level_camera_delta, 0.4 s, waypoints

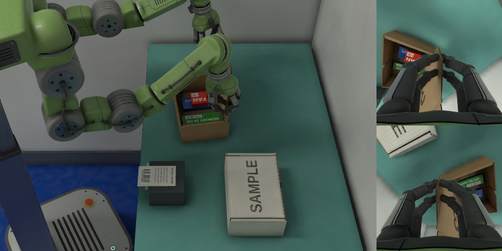R 119 1170 1154, 19 98 8, -94 15 32, 0, tips 18 -7 146, 18 7 146, -18 7 146, -18 -6 146. L 79 1170 1453, 20 98 -3, 82 -15 55, 0, tips 18 7 147, 18 -7 146, -18 -8 146, -18 6 146. Base. Camera 1355, 0 74 68, 100 0 0

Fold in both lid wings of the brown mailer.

R482501511500553498500t500513493i500482490m500481490r500518491 L485501484500447498500t500485492i500518491m500520490r500483491 B500500500
